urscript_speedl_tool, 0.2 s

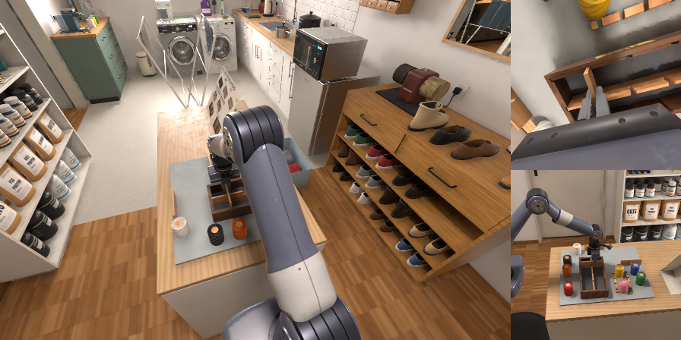R -115 668 569, 0 100 0, 96 0 29, 5. Base. Camera 749, 0 70 71, 100 0 0

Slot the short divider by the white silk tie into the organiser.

speedl(in_tool([0.000, 0.001, 0.022, 0.00, 0.00, 0.00]), a=5)
rq_move(255)
set_base([0.000, 0.000, 0.00])
